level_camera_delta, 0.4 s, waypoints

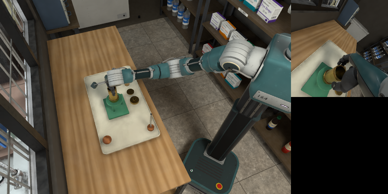R -198 892 713, 0 100 0, -39 0 92, 57, tips 15 10 124, 24 83 125, 7 83 125, -10 41 62, -22 40 56. Base. Camera 1861, -1 81 59, 100 1 0

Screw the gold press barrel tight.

R501500499500409501501t500500500i500500500m500500500r500501503l500500503 B500500500
